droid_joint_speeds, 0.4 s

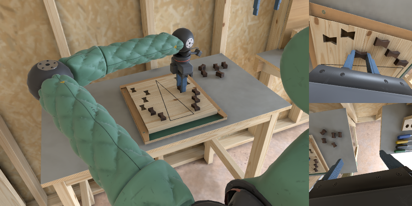R joints 134 64 -119 92 -72 101 -155, 743 -542 279, 0 0 -100, 0 -100 0, 110. L joints 100 19 -97 100 -81 86 -16, 717 -98 48, -1 3 -100, -99 11 1, 33. Torso joints 526. Camera -42 360 641, 73 -32 -61, -44 -90 -6

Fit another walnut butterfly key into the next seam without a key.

[0.00, 0.00, 0.00, 0.00, 0.00, 0.00, 0.00, 0.00, -0.02, 0.02, 0.01, 0.02, -0.02, -0.04, 0.00, 0.79, 0.000]
